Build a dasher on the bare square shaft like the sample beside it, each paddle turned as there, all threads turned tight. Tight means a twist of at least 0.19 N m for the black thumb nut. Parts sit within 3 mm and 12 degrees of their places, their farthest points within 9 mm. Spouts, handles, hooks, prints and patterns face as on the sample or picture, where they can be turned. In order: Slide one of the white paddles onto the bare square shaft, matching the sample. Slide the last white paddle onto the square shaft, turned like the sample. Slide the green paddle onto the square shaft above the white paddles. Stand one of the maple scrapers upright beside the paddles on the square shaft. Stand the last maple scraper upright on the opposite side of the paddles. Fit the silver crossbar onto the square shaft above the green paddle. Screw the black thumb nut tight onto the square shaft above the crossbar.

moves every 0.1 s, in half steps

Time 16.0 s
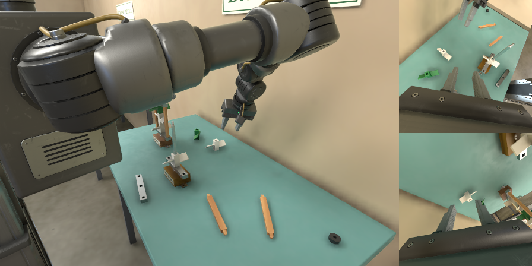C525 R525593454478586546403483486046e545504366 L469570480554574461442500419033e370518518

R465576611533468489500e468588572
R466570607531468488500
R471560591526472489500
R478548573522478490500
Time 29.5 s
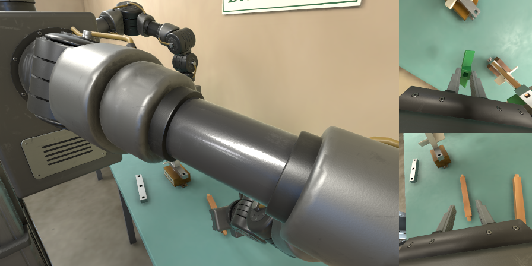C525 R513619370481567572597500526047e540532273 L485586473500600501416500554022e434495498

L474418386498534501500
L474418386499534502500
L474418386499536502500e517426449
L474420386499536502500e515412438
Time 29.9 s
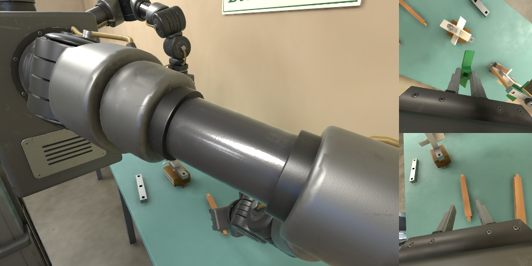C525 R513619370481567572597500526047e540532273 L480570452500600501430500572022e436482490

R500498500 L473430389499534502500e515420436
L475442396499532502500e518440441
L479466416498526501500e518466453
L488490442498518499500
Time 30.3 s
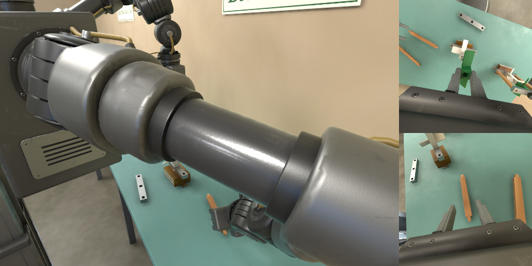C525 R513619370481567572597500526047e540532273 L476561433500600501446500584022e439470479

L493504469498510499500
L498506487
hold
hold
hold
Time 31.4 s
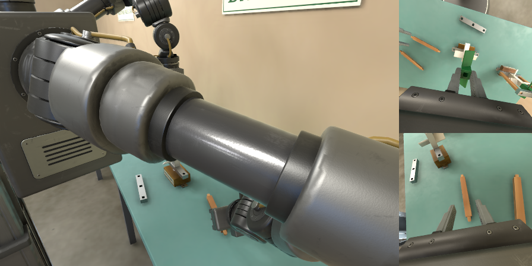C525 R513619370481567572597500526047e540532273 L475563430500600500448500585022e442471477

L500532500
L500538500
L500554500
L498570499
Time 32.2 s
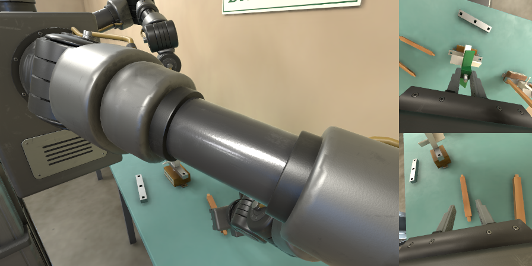C525 R513619370481567572597500526047e540532273 L475583430500600500448500585022e449486478

hold
L500500500
hold
hold
L500500500500500500512
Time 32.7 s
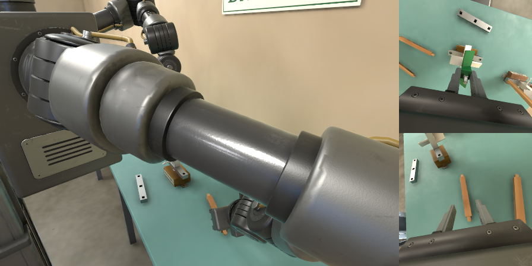C525 R513619370481567572597500526047e540532273 L475583430500600500448500585022e449486478

hold
hold
hold
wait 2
R499510504 L498488499
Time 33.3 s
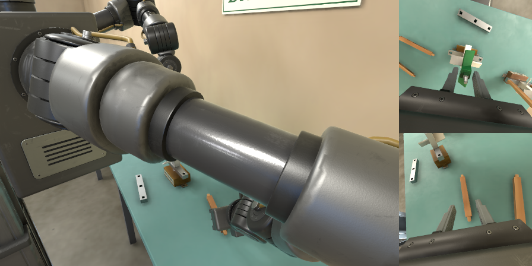C525 R513619370481567572597500526047e540532273 L475583430500600500448500585034e449486478

R495520509 L498472499
R493532515500502500500 L500452500e485460495
R495538517 L499444502e479450494
R494540519 L500452500e483460495
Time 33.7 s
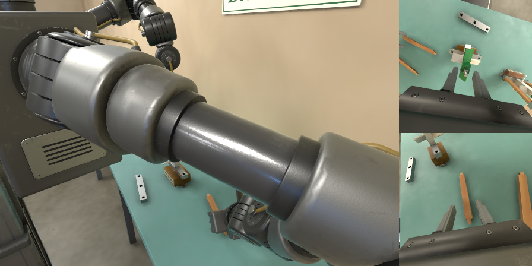C525 R512623372481567572597500526047e541536277 L475577430501600500448500585034e447480478

R495538515500500500483 L498472499
R497526511 L500488500
R498516508
hold
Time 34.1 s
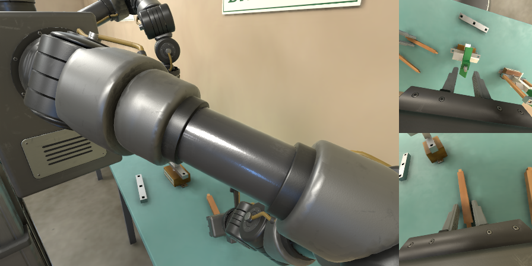C525 R511630375481567572597500525030e543541282 L475572430500600500448500585034e445477478

R500502500
hold
R500500500500500500484
hold
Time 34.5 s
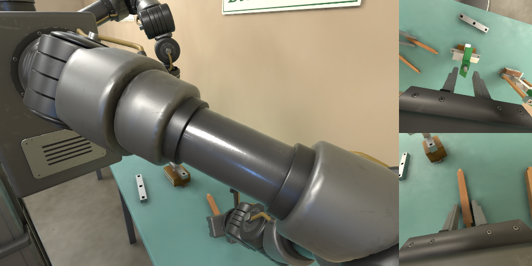C525 R511630375481567572597500525027e543541282 L475572430500600500448500585034e445477478

hold
hold
hold
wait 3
R500490500 L494492500
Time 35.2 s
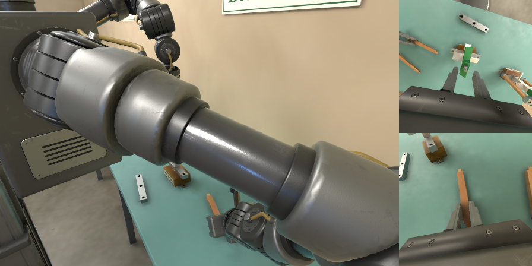C525 R511630375481567572597500525018e543541282 L475572430500600500448500585034e445477478

R499480502 L485482500
R498460508492504506500 L471464500
R492448519483510514500 L457446498
R486440533467516528500 L440432497
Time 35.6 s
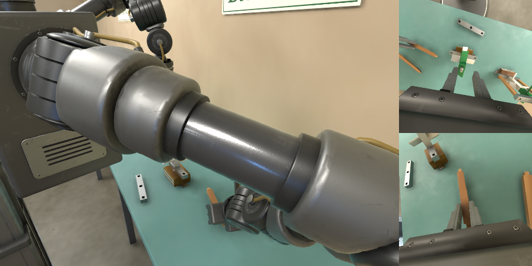C525 R511622377480571568597508521018e544537282 L469564430501600500448500586034e441472479

R479442548452522536500 L434428497
R478442558440528540500 L442438499499500502500
R480444561434532541500e555422677 L454452499
R480444561430536539500e540412687 L473472500
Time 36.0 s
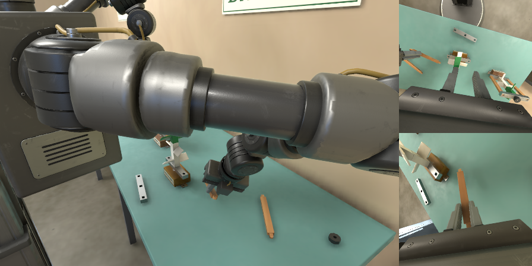C525 R506611388469585543593537494018e553526305 L459553429500600500448500586034e432463481

R480442561429536535500e520410685 L485486500e487490500
R478442560428538531500e500420675 Le495492496
R475440561427538528500e482434664 L499498498
R475438561426538524500e468446655
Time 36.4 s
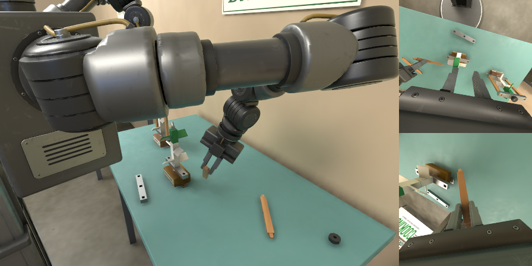C525 R502600399457590509578542453018e555511338 L458552429500600500448500586034e430461481

R475438561425536519500e460454647
R476436560425536515500e446462645
R475438557426534511500e435472641
R467446553434530510500e428482629
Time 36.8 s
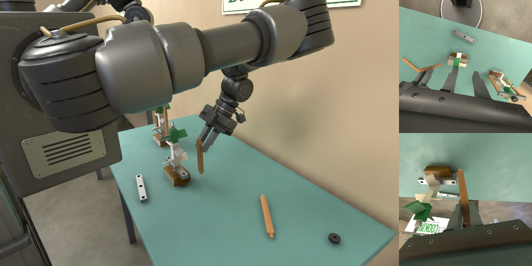C525 R498590409449584481562521424018e545503366 L458552429500600500448500586034e430461480

R463460545446524507500
R455480530466514502500
R451496519483508501500
R453506511
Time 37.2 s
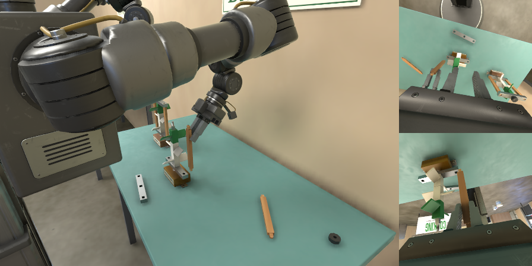C525 R489585417443575465552500414018e535503382 L458552429500600500448500586034e430461480

R463510506
R474508503 L500500500
R485504502
hold
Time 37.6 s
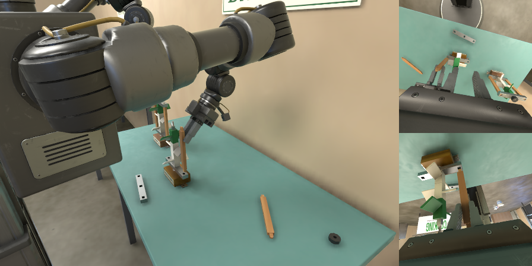C525 R484586417443575466552500414018e534506383 L458552429500600500448500586034e429461481

hold
hold
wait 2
R500500500
hold
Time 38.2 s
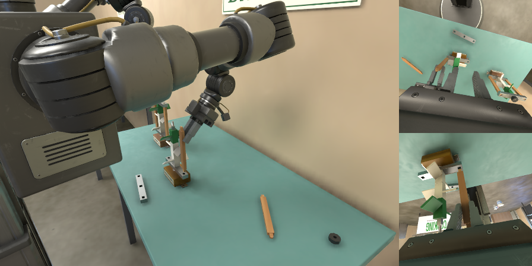C525 R484586417443575466552500414018e534506383 L458552429500600500448500586034e429461481

hold
R500502500
R498506499
R498510501
R498512501
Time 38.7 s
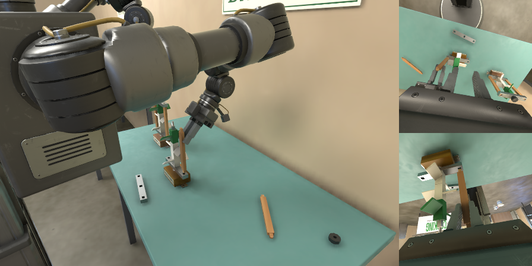C525 R484587418443575466552500414018e534506383 L458552429500600500448500586034e429461481

R498514499
R498514499
R500514500
R500512500
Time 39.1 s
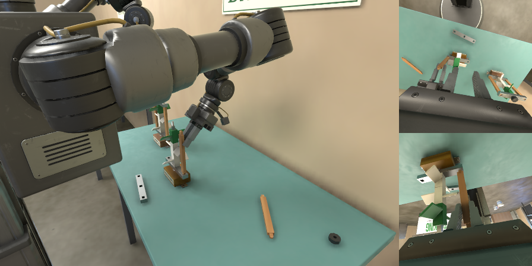C525 R484590417443575466552500414018e534508384 L458552429500600500448500586034e429461481

R500510500
R500506500
hold
hold
R500500500500500500512
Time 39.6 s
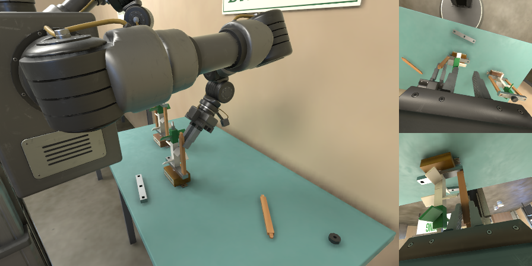C525 R484591417443575466552500414018e534509384 L458552429500600500448500586034e429461481

hold
hold
hold
hold
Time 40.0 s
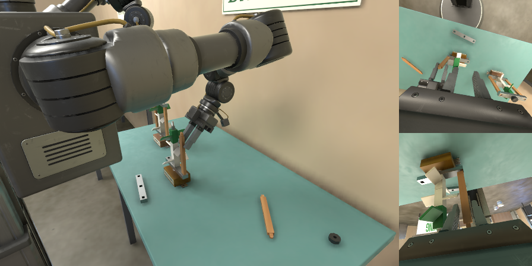C525 R484591418443575466552500414030e534509384 L458552429500600500448500586034e429461481

hold
hold
hold
R509496505
